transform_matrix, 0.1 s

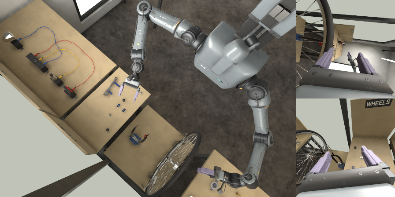R 525 -314 306, 82 32 -48, 36 -93 0, 94. L 561 341 318, 43 -89 -15, -1 -18 98, 75. Base. Camera 776 -82 1458, -28 -10 -95, -66 75 11
right matrix: 0.452 0.360 0.816 0.525 0.171 -0.933 0.316 -0.314 0.875 -0.004 -0.483 0.306; gripper: 0.094
left matrix: 0.905 -0.014 0.426 0.561 0.417 -0.175 -0.892 0.341 0.087 0.984 -0.153 0.318; gripper: 0.075
base: 0.000 0.000 0.000

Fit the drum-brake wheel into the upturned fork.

right matrix: 0.453 0.360 0.816 0.525 0.171 -0.933 0.316 -0.314 0.875 -0.003 -0.484 0.306
left matrix: 0.901 -0.048 0.431 0.551 0.417 -0.176 -0.892 0.337 0.118 0.983 -0.139 0.278
